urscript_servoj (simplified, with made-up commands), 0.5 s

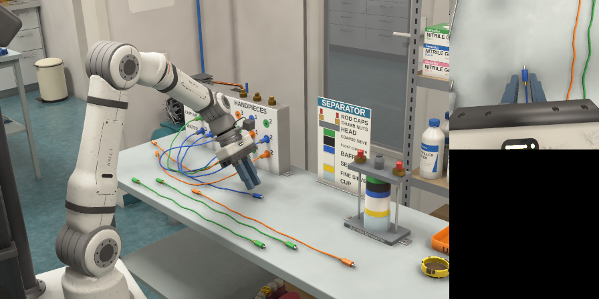R joints -25 15 112 -36 58 109, 527 92 42, 23 -45 -86, -89 -46 0, 19. Torso joints 337. Base. Camera -160 -1192 722, 40 84 -37, 89 -45 -6
servoj([-0.4310, 0.2556, 1.9528, -0.6344, 1.0087, 1.8960])
rq_move(211)
set_torso([0.337])
set_base([0.000, 0.000, 0.0000])

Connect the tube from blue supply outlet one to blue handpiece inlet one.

servoj([-0.4189, 0.2908, 1.9829, -0.6583, 0.9518, 1.9214])
